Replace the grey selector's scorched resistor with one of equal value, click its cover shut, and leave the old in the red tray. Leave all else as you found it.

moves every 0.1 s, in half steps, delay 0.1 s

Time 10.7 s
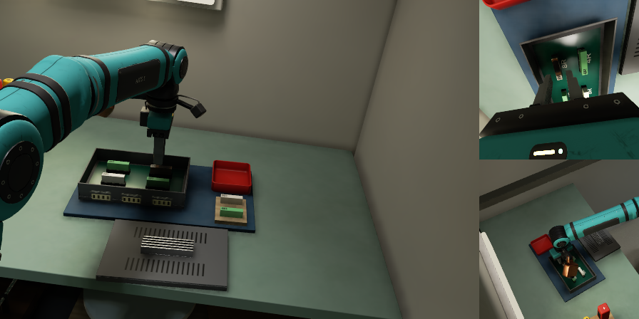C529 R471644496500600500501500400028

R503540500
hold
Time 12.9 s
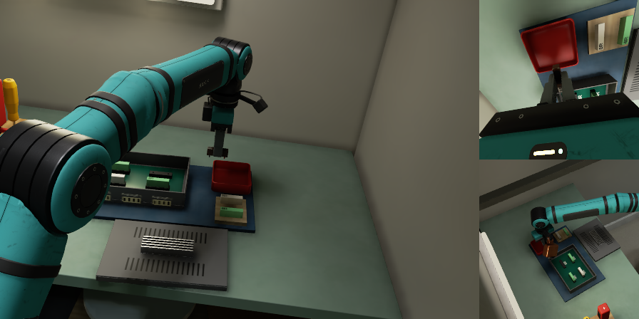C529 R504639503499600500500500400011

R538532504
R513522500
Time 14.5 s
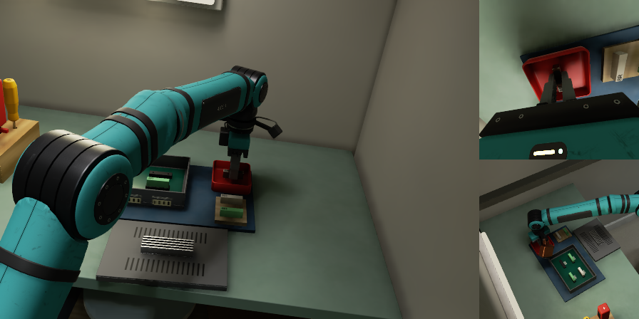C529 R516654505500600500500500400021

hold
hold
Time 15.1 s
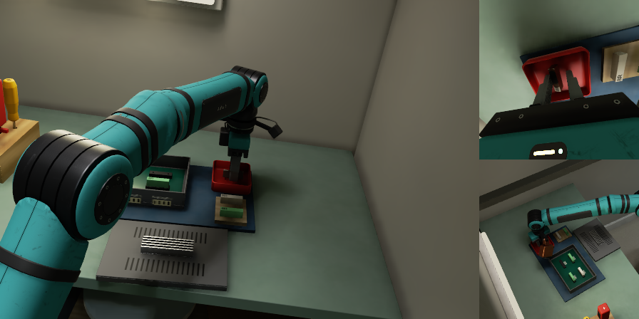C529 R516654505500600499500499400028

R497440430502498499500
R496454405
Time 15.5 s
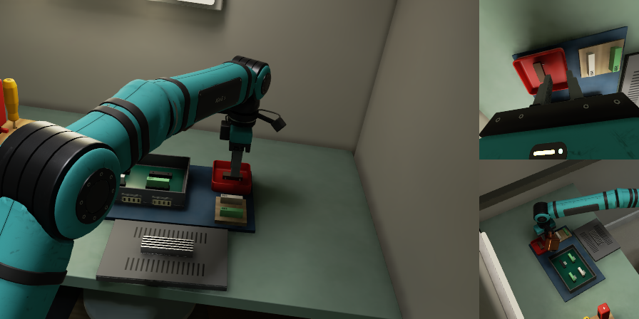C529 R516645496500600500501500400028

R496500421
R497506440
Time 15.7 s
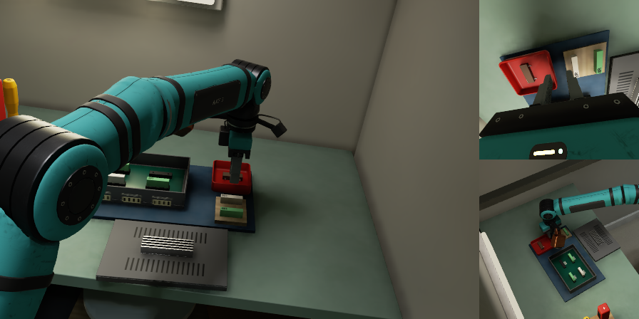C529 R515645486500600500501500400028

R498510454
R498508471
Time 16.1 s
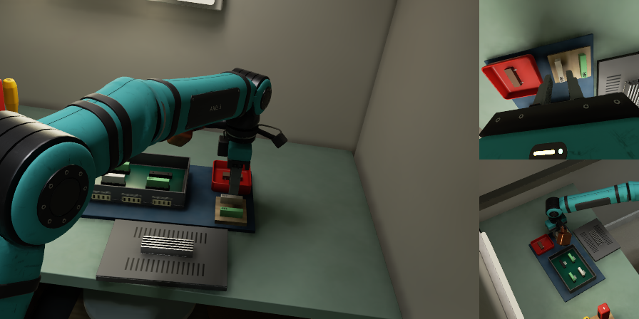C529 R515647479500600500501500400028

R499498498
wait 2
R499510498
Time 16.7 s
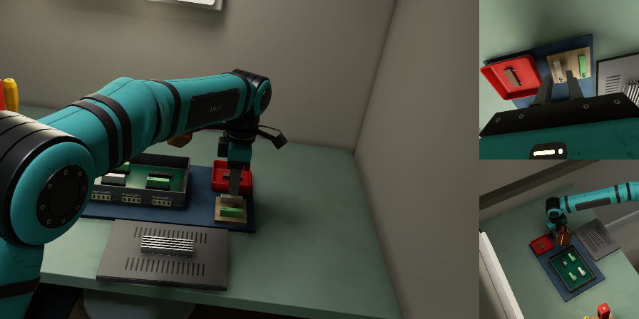C529 R515648479500600500501500400028

R496544498
R498532497
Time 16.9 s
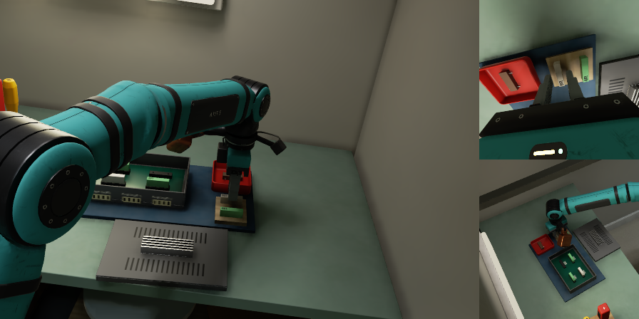C529 R515651479500600500501500400028

R499516498
hold
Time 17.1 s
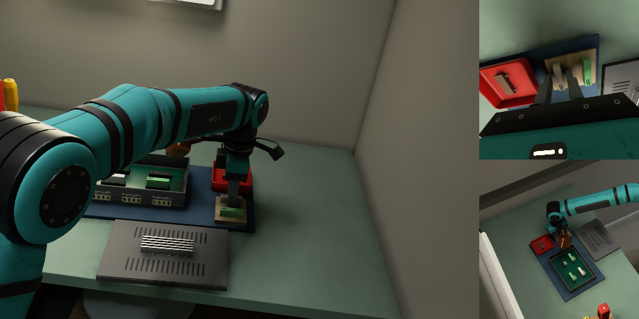C529 R515655479500600500501500400028

R499498498
R499498498501500502472
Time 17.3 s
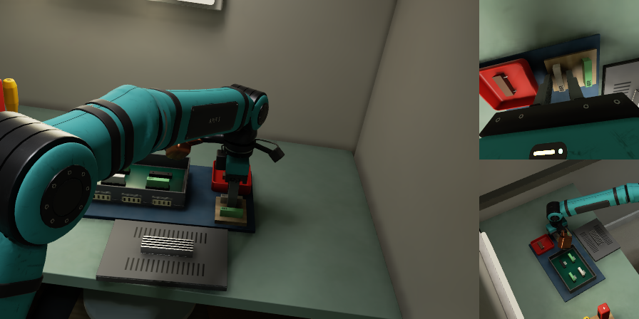C529 R515655479500600500501500400028

hold
hold
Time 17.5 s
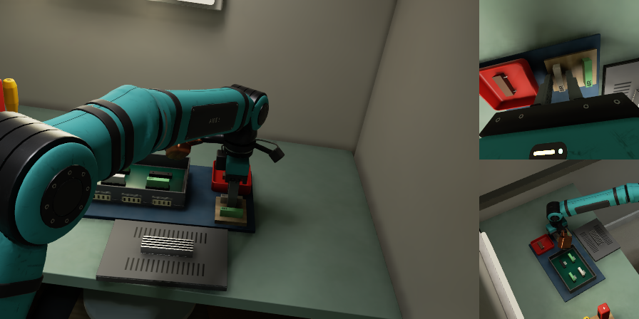C529 R515655479500600500501500400026

hold
R499494498
R499482498
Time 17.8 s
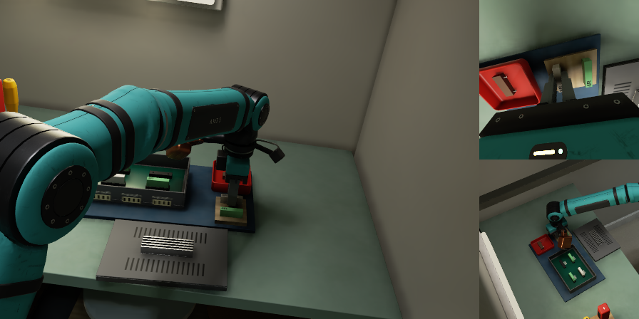C529 R515655479500600500501500400011

R498464497
R494434499
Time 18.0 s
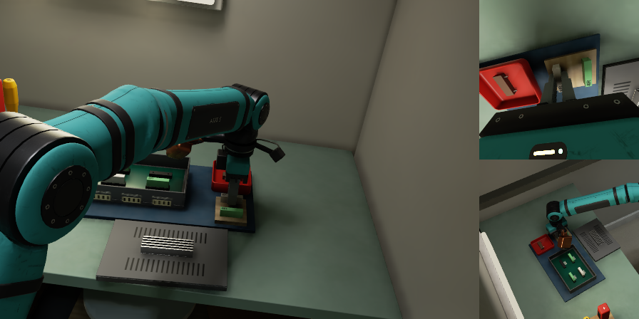C529 R515654479500600500501500400011

R485412504
R455414516
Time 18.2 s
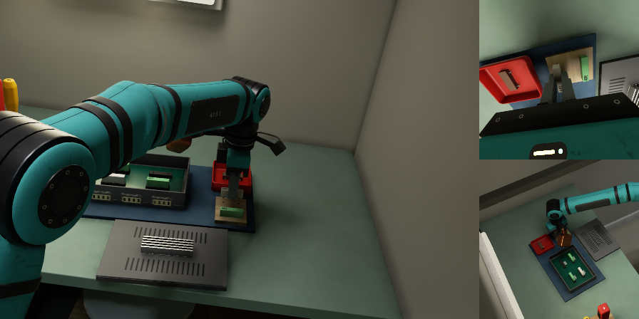C529 R514649479500600501501501400011

R421434532
R391462544
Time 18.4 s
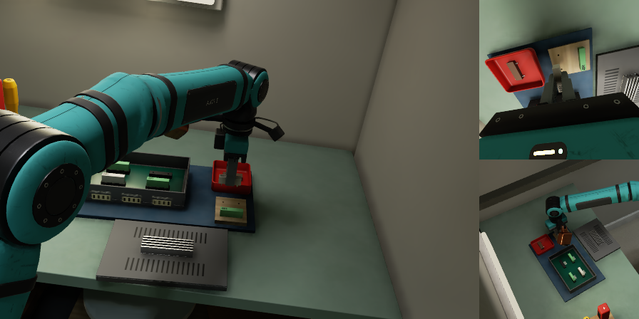C529 R511641480499600501501501400011

R377480550
R373490550
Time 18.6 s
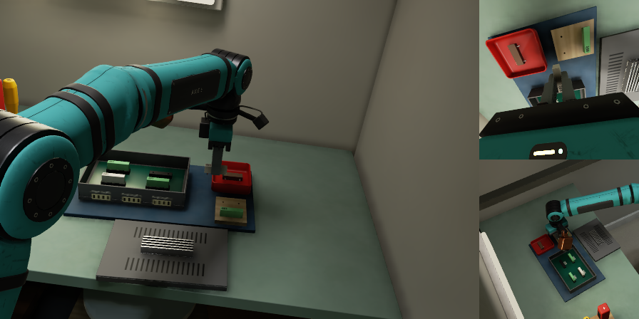C529 R501639484500600500501500400011

R373496550
R380502547
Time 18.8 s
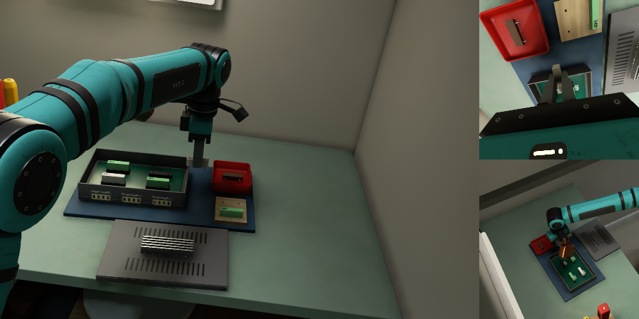C529 R491638489500600500501500400011

R392510543500500500500
R421520532
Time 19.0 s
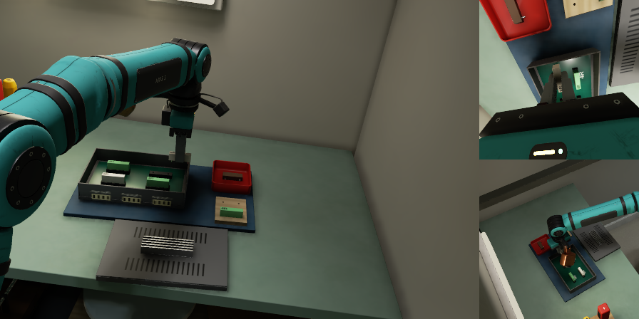C529 R481639493500600500501500400011

R450528517
R478522507
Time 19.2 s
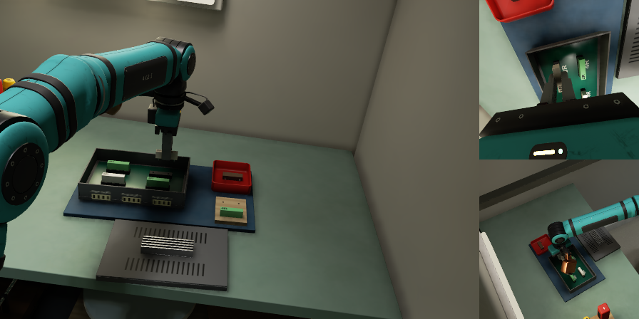C529 R474641496500600500501500400011

R490510500
hold
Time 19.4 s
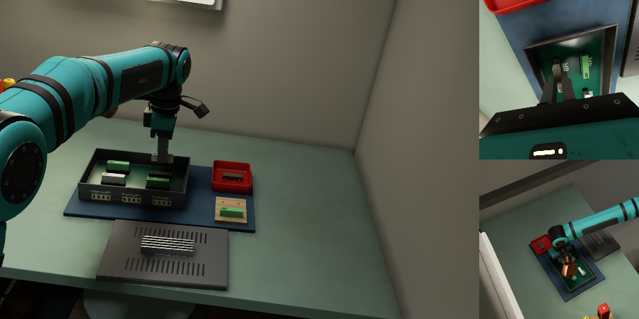C529 R472643496500600500501500400011

hold
hold
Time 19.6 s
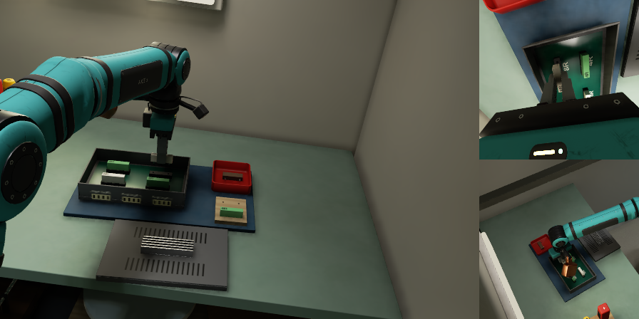C529 R472643496500600500501500400011

hold
R499508498
R499518498
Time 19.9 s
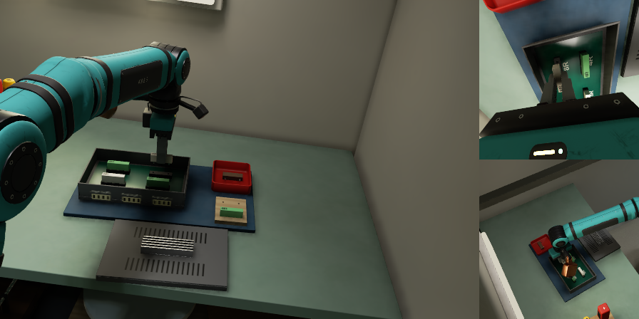C529 R472643496500600500501500400011

R499528498
R499528496
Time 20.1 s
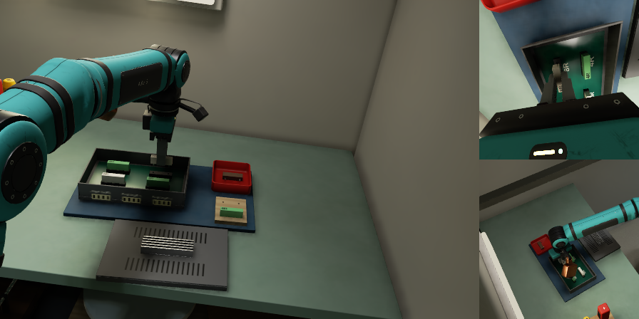C529 R472645497500600500501500400011

R499524496
R499518498
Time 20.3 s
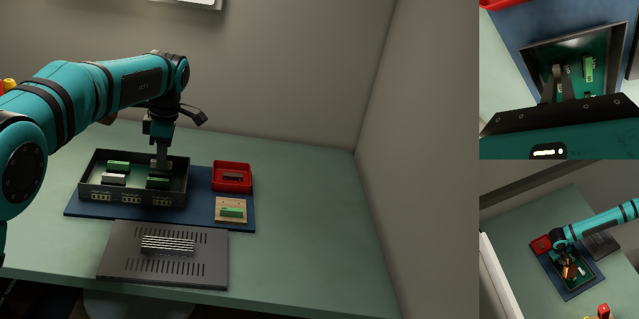C529 R472648497500600500501500400011

R499514498
R499516498
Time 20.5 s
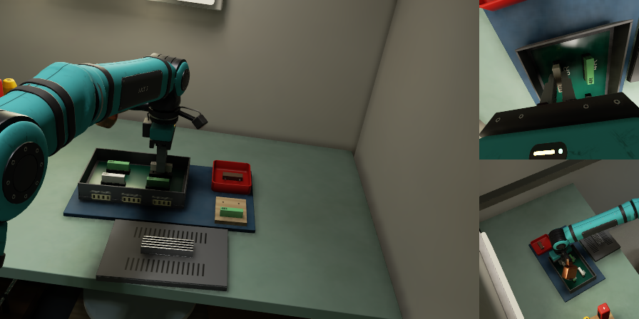C529 R472650496500600500501500400011

R499520498
R499524498
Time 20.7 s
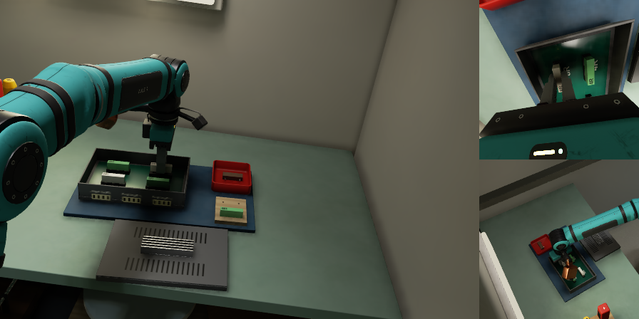C529 R472650496500600500501500400011

R499522498
hold
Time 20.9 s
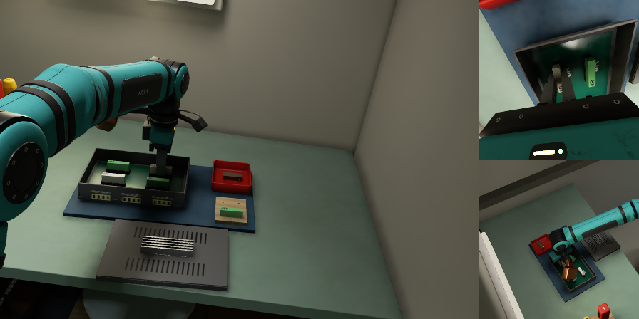C529 R472651496500600500501500400011

R499508498
R499502498
R499498498
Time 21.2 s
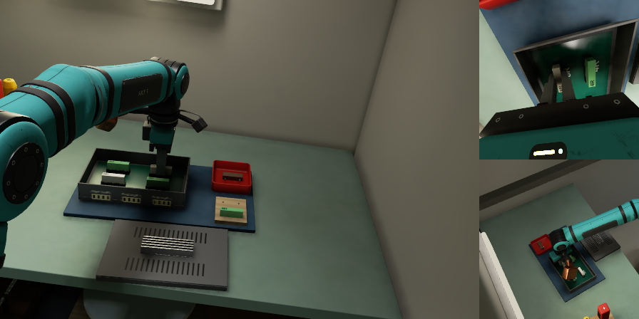C529 R472651496500600500501500400011

R499494498
hold
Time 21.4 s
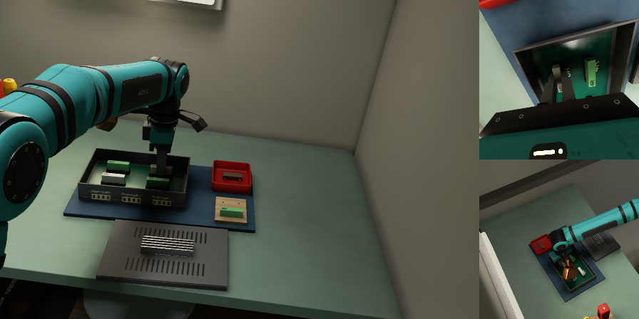C529 R472651496500600500501500400011

hold
R499496498500500500517
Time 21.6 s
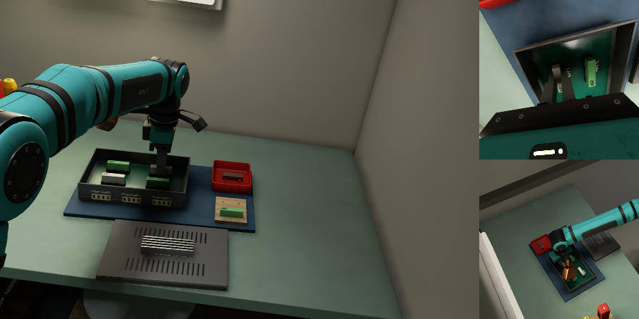C529 R472651496500600500501500400011

R499494498
R498480497
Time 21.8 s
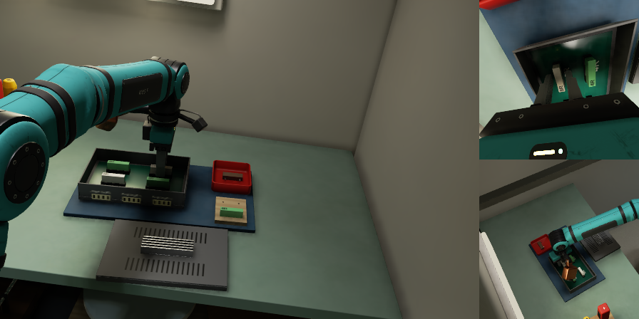C529 R472651497500600500501500400026

R498458491502500499526
R504436469
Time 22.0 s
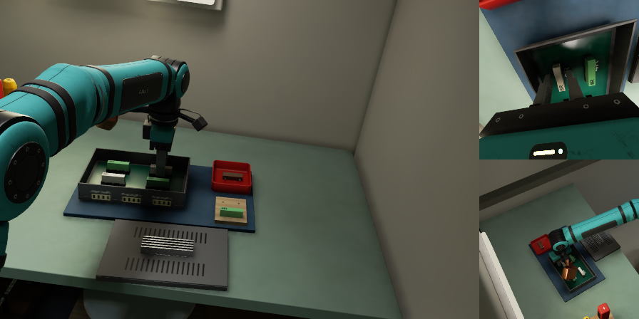C529 R472651497500600499501499400028

R510426440
R516442408
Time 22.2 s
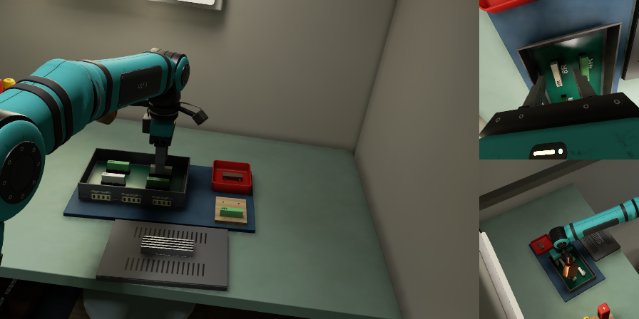C529 R472646495500600500501500400054

R521466384
R522486373
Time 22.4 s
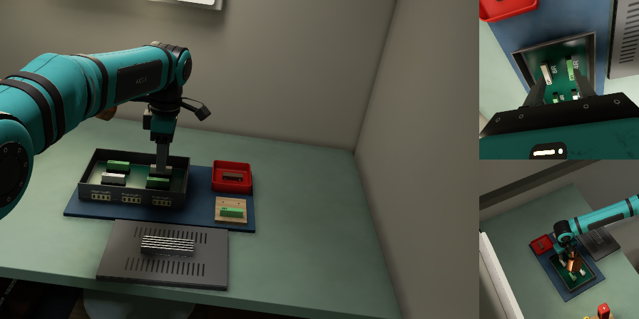C529 R474640486500600500501500400054

R523496368
R522496366
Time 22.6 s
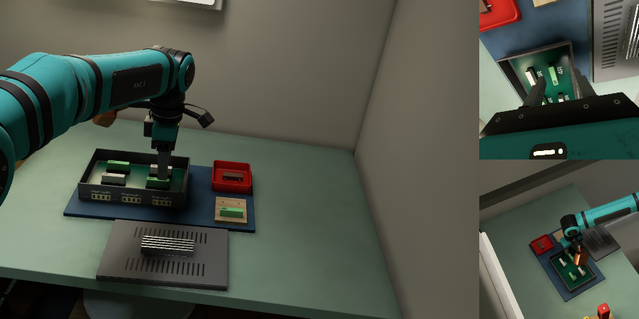C529 R476639476500600501501501400054

R522498366
R523496368
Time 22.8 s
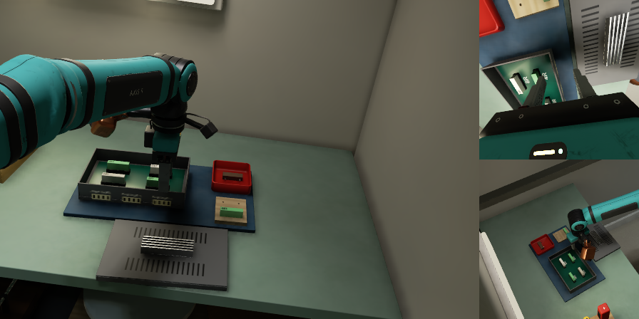C529 R478639464500600501501501400054

R524498369
R522504376498502501500
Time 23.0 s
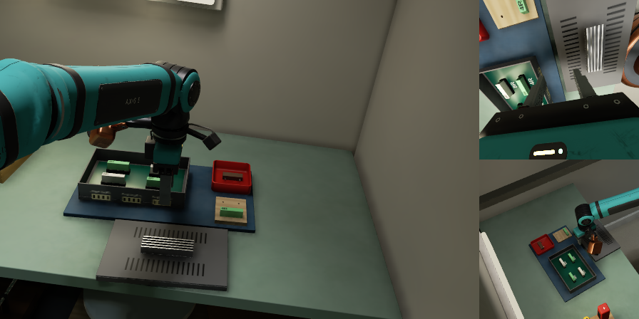C529 R480639456500600501501501400054

R517512390
R513522420
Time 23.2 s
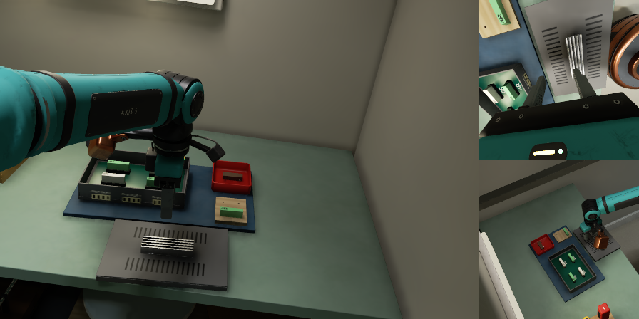C529 R482640443500600501501501400054

R507528452
R503522478
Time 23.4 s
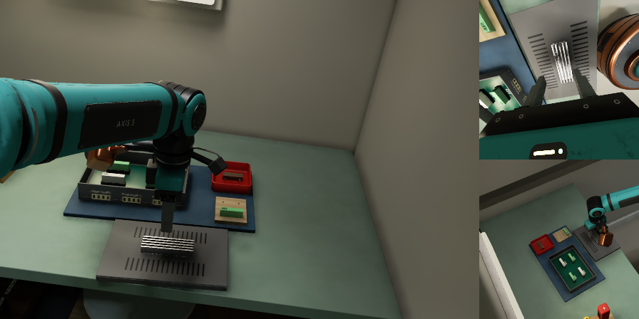C529 R483641437500600501500501400054

hold
hold
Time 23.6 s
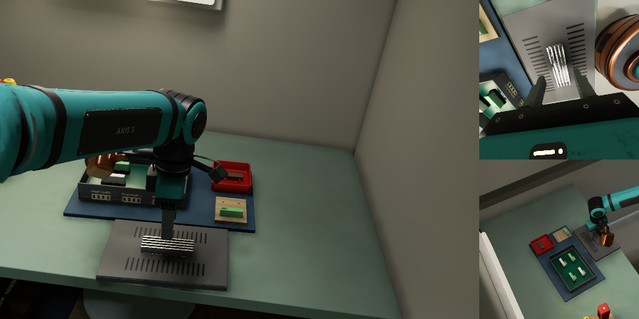C529 R484644435500600500500500400054

hold
hold
R499510498
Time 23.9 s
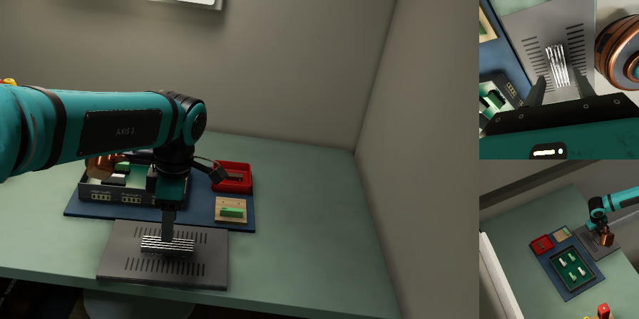C529 R484644435500600500500500400054

R499526496
R499540496
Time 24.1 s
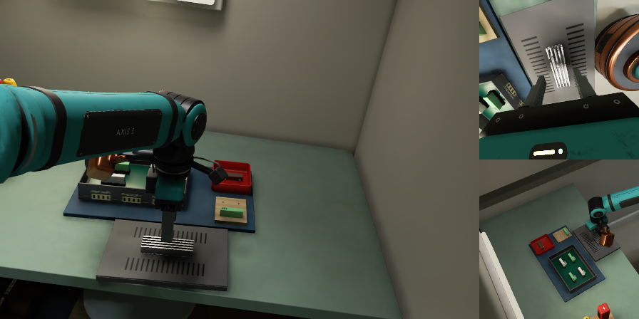C529 R484645435500600500500500400054

R499546496500498500500
R499548498
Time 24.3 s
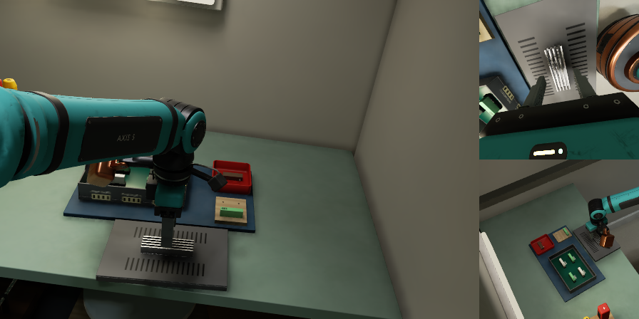C529 R484649435500600500500500400054

R499544498
R499532498502500499500
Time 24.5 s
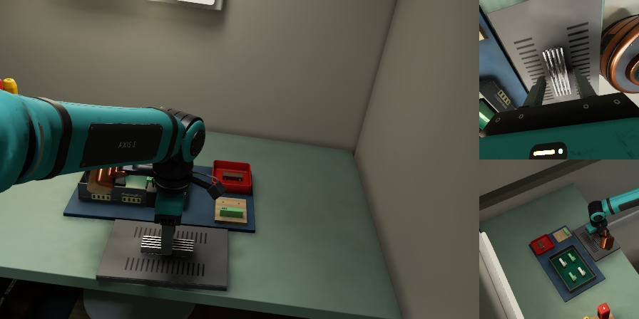C529 R484652435500600500501500400054

hold
hold
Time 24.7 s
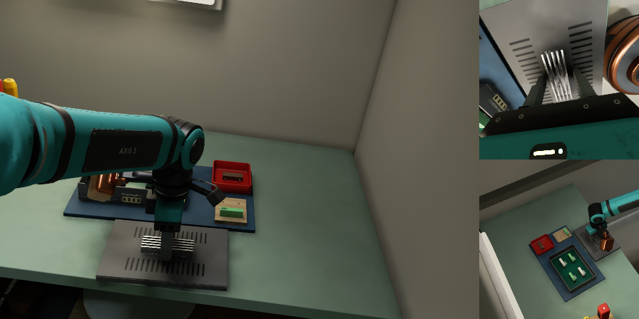C529 R484657435500600500501500400054

R499498498
hold
R499498498500500500460
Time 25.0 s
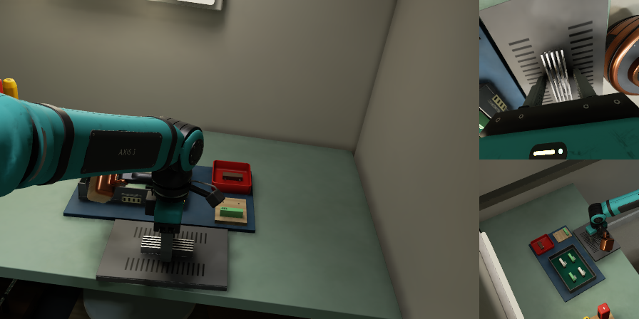C529 R484657435500600500501500400054

R499498498500500500460
R499498498500500500460
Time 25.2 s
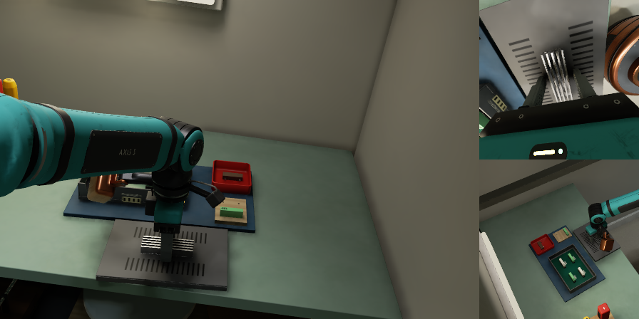C529 R484657435500600500501500400048

R499498498500500500490
R499486498500500500490
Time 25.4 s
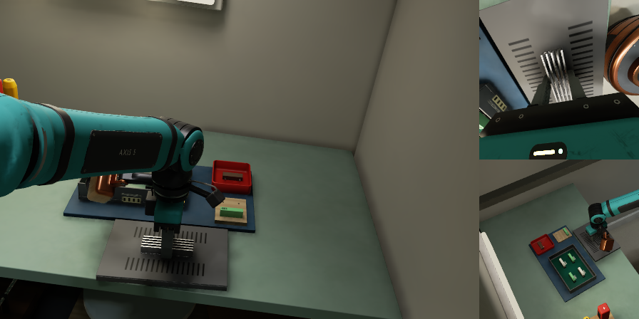C529 R484657435500600500501500400033

R498464497500500500490
R497430500
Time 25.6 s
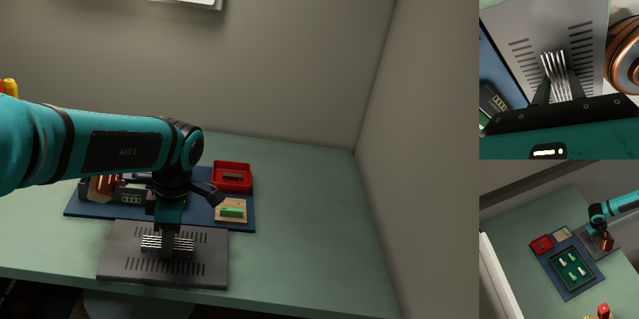C529 R484657435500600500501500400033

R497394502
R486388525
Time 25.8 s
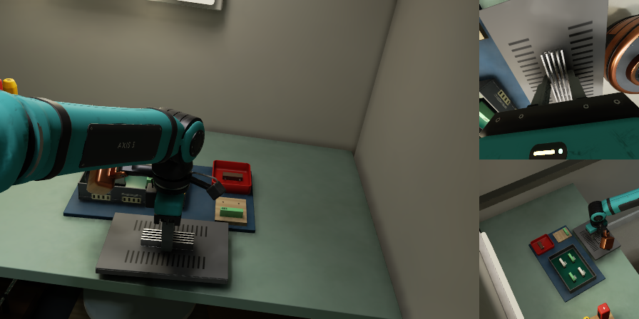C529 R484650435500600500501500400033

R471410562
R456446595
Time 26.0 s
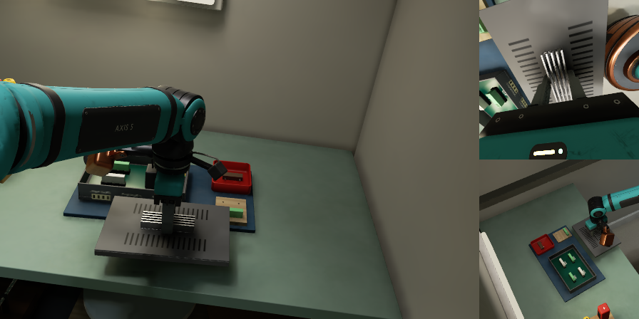C529 R483641437500600500501500400033

R446474618
R442488626
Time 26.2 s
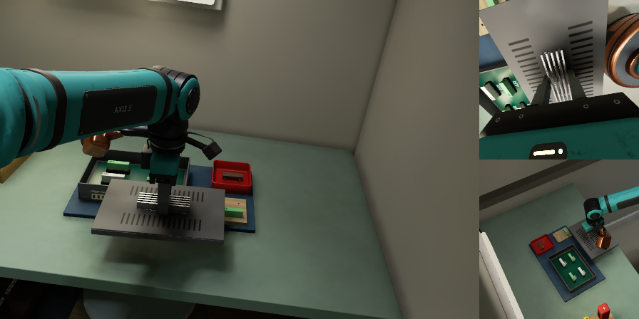C529 R479637446500600500501500400033

R439494628
R440496630
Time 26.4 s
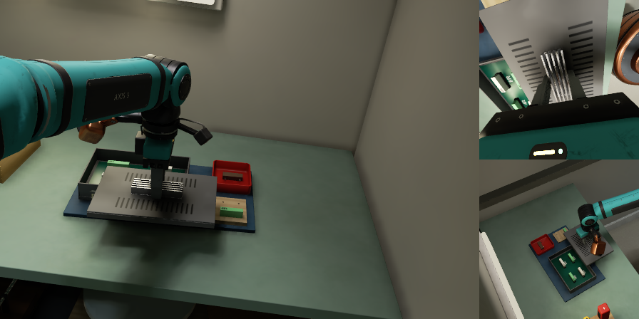C529 R474636457500600500501500400033

R440496630
R444496622
